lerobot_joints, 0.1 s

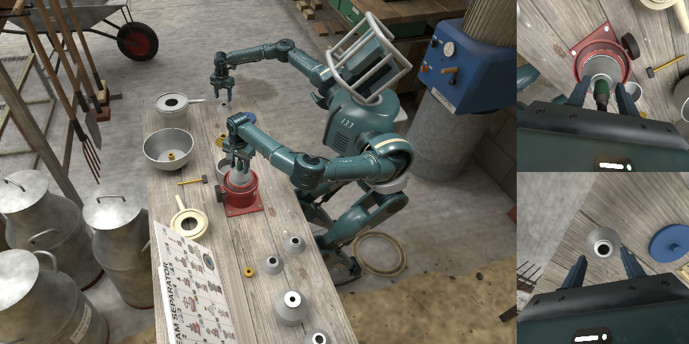R joints 99 74 -110 65 -83 80 -62, 440 -596 790, 0 0 -100, -78 62 0, 60. L joints 106 11 -100 79 -73 86 -69, 487 3 902, 1 0 -100, 70 -71 1, 48. Torso joints 262. Base. Camera 654 885 1854, -18 -65 -74, -97 25 1
{"right_j1.pos": 98.8, "right_j2.pos": 74.4, "right_j3.pos": -110.2, "right_j4.pos": 65.0, "right_j5.pos": -82.8, "right_j6.pos": 80.2, "right_j7.pos": -61.8, "right_grip.pos": 54, "left_j1.pos": 106.5, "left_j2.pos": 11.1, "left_j3.pos": -99.8, "left_j4.pos": 79.1, "left_j5.pos": -73.3, "left_j6.pos": 86.5, "left_j7.pos": -69.2, "left_grip.pos": 43, "t1.pos": 261.5, "forward.pos": 0.0, "left.pos": 0.0, "turn_left.pos": 0.0}

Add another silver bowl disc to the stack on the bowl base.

{"right_j1.pos": 98.3, "right_j2.pos": 74.4, "right_j3.pos": -110.3, "right_j4.pos": 65.0, "right_j5.pos": -82.7, "right_j6.pos": 79.7, "right_j7.pos": -61.8, "right_grip.pos": 54, "left_j1.pos": 106.9, "left_j2.pos": 11.1, "left_j3.pos": -99.5, "left_j4.pos": 78.9, "left_j5.pos": -73.0, "left_j6.pos": 87.0, "left_j7.pos": -69.3, "left_grip.pos": 43, "t1.pos": 261.6, "forward.pos": 0.0, "left.pos": 0.2, "turn_left.pos": 0.0}
